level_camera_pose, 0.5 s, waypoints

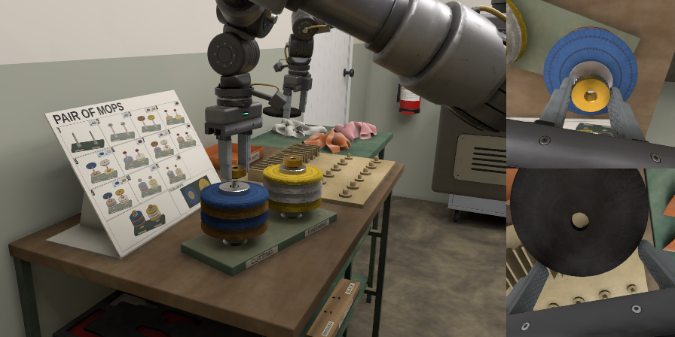R 136 240 1480, -6 100 6, 51 -3 86, 107. L -33 240 812, 0 100 0, -59 0 -81, 41. Camera 405, 0 28 96, 100 0 0
R534560620494600506551497586107 L492560453500600500441500419041

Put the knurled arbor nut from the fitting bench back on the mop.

R534560620494600506551497586097 L492561453500600500441500419031
